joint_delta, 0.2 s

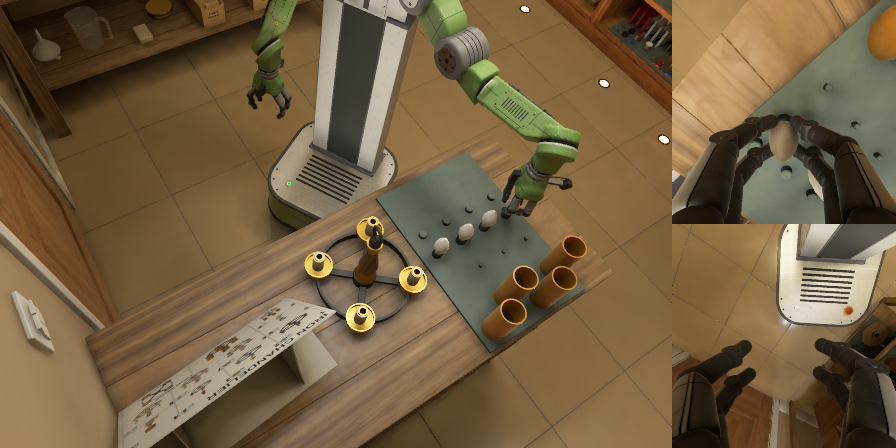R joints -9 -31 -9 104 159 76 73, 172 -184 702, 0 0 -100, -8 100 -1, 70, tips 18 -43 147, 18 43 147, -18 43 147, -18 -43 147. L joints 63 -4 56 44 139 119 -87, 284 602 921, 0 0 -100, 96 30 0, 12, tips 18 13 147, 18 -15 147, -18 -15 147, -18 15 148. Torso joints 828. Base. Camera 1132 437 2029, -45 -16 -88, -46 88 8

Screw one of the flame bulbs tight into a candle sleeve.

R500500500500500500500501t500500500i500500500m500500500r500500500 L500500500500500500500488t500493496i500511495m500511495r500489495 B500500500
